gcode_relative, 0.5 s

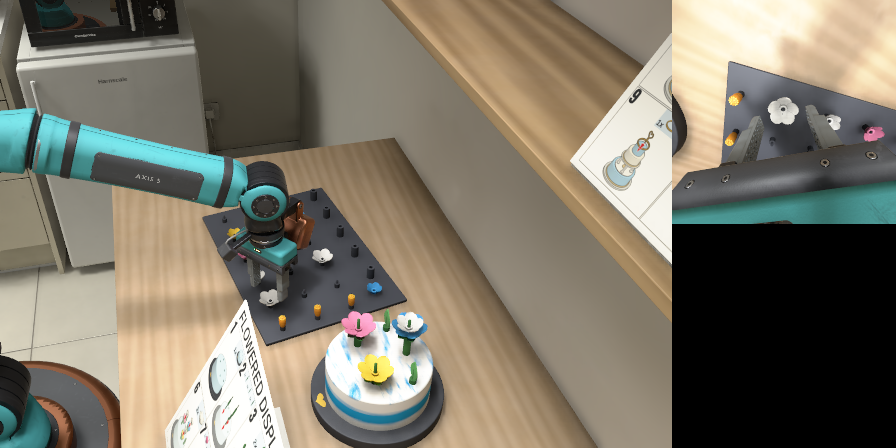R 630 54 61, 0 0 -100, -76 65 0, 57. Camera 670 -948 982, 7 79 -61, 100 -8 1

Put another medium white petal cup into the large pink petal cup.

G91 G1 X0.4 Y-0.8 Z-16.5 A0.0 B0.1 C-1.5 S52.8
